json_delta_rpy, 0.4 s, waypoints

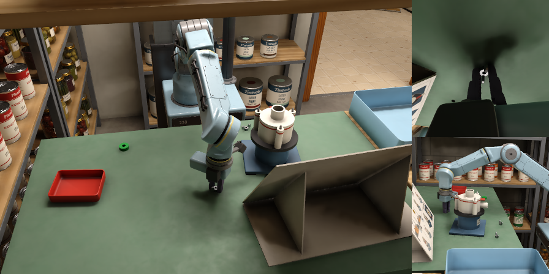R 707 -15 14, 0 -1 -100, -62 -78 0, 13. Base. Camera 1390 -173 721, -78 14 -61, 17 98 1

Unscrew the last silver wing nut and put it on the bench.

{"arm": {"position": {"x": 0.2, "y": -0.4, "z": -0.2}, "rotation": {"roll": 0.0, "pitch": 0.0, "yaw": 0.1}, "grip": 0.33}, "base": {"forward": -0.1, "left": -0.1, "turn_left": 0.0}}
